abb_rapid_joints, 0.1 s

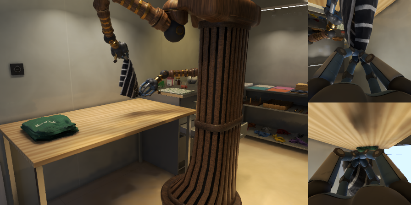R joints 60 54 -108 110 72 -36 -72, 620 20 970, 25 78 -57, -55 60 58, 6, tips 0 -15 174, 12 -2 173, 2 11 173, -12 -2 173. L joints 71 119 -113 126 33 17 16, 639 173 1289, 41 -78 -47, 47 62 -62, 0, tips 0 7 182, 15 -1 176, 3 -11 183, -10 -1 182. Torso joints 468. Base. Camera -762 1294 1319, 68 -70 -22, -72 -69 0
T_ROB_R: MoveAbsJ [59.9,54.0,-107.9,110.1,72.1,-35.7,-71.7], vmax, fine, tool0;
T_ROB_R: g_MoveTo 5.7;
T_ROB_R: Set_thumb [0.0,-14.7,174.2];
T_ROB_R: Set_index [12.1,-2.4,173.1];
T_ROB_R: Set_middle [2.0,10.5,172.8];
T_ROB_R: Set_ring [-12.0,-1.5,173.3];
T_ROB_L: MoveAbsJ [71.3,119.5,-113.5,126.0,32.7,16.9,16.2], vmax, fine, tool0;
T_ROB_L: g_MoveTo 0.0;
T_ROB_L: Set_thumb [0.0,6.8,182.0];
T_ROB_L: Set_index [14.5,-0.9,176.3];
T_ROB_L: Set_middle [3.1,-10.7,182.8];
T_ROB_L: Set_ring [-10.5,-1.0,182.0];
Set_torso [468.3];
Set_base [0.0,0.0,0.0];

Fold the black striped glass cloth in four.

T_ROB_R: MoveAbsJ [60.1,53.6,-108.2,110.1,71.8,-35.2,-72.2], vmax, fine, tool0;
T_ROB_R: g_MoveTo 0.0;
T_ROB_R: Set_thumb [0.0,-16.7,175.2];
T_ROB_R: Set_index [13.1,-0.4,173.1];
T_ROB_R: Set_middle [0.0,12.5,173.8];
T_ROB_R: Set_ring [-13.0,0.5,173.3];
T_ROB_L: MoveAbsJ [71.3,119.5,-113.5,126.1,32.7,16.9,16.2], vmax, fine, tool0;
T_ROB_L: Set_thumb [0.0,-32.6,153.8];
T_ROB_L: Set_index [-23.5,0.3,144.7];
T_ROB_L: Set_middle [0.0,42.5,138.1];
T_ROB_L: Set_ring [39.4,0.0,136.5];
Set_base [-0.1,0.0,0.0];
